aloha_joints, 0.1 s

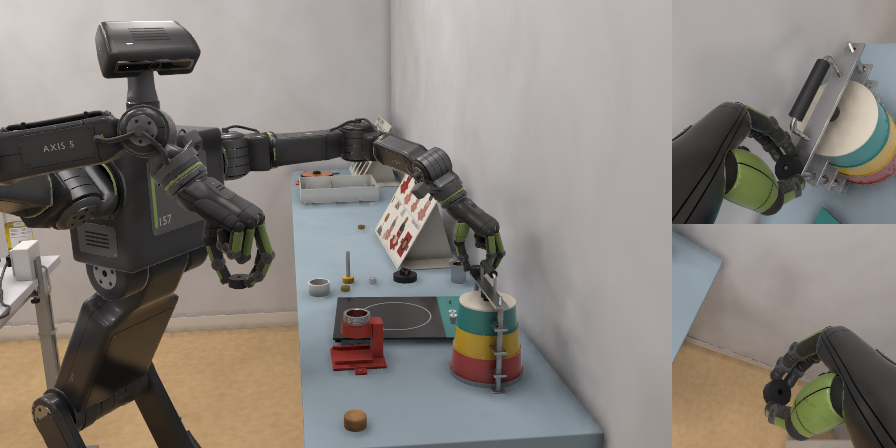R joints 136 67 -120 106 99 -62 17, 488 -300 350, 1 0 -100, 94 35 1, 21, tips 15 27 124, 24 63 126, 6 64 125, -11 43 56, -22 42 51. L joints 92 57 -95 90 -113 57 -139, 592 321 193, -1 2 -100, -100 -1 1, 21, tips 18 -29 124, 24 -64 125, 5 -67 125, -10 -40 62, -21 -39 56. Torso joints 464. Base. Camera 1086 -1016 664, -51 82 -26, 85 52 -3
[1.613, 0.992, -1.667, 1.570, -1.968, 1.003, -2.424, 0.22, 0.018, -0.029, 0.124, 0.024, -0.064, 0.125, 0.005, -0.067, 0.125, -0.010, -0.040, 0.062, -0.021, -0.039, 0.056, 2.376, 1.165, -2.093, 1.846, 1.725, -1.082, 0.298, 0.22, 0.015, 0.027, 0.124, 0.024, 0.063, 0.126, 0.006, 0.064, 0.125, -0.011, 0.043, 0.056, -0.022, 0.042, 0.051, 0.464, 0.000, 0.000, 0.000]

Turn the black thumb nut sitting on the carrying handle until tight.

[1.612, 0.980, -1.668, 1.587, -2.038, 1.055, -2.276, 0.27, 0.018, -0.028, 0.124, 0.023, -0.066, 0.125, 0.005, -0.069, 0.125, -0.010, -0.040, 0.063, -0.021, -0.039, 0.057, 2.376, 1.164, -2.093, 1.845, 1.726, -1.082, 0.297, 0.06, 0.018, 0.053, 0.116, 0.022, 0.050, 0.121, 0.006, 0.052, 0.120, -0.010, 0.042, 0.056, -0.022, 0.041, 0.051, 0.464, 0.000, 0.000, 0.000]
